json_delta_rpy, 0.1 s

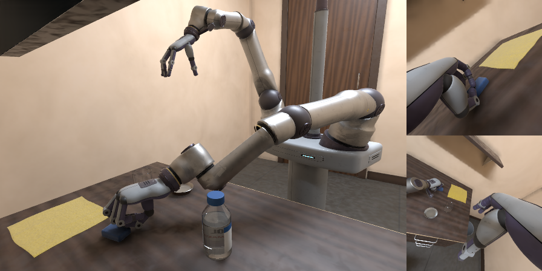R 507 -242 395, 0 0 -100, 100 0 0, 106, tips 16 -12 136, 28 115 137, 6 116 138, -18 116 134. L 861 45 13, 44 -4 -89, -89 9 -45, 0, tips 17 -42 113, 24 -59 114, 5 -33 87, -11 -29 77. Camera 952 565 352, -53 -81 -23, -83 56 -5

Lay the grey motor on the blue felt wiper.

{"left": {"position": {"x": 0.1, "y": 0.1, "z": -1.2}}}
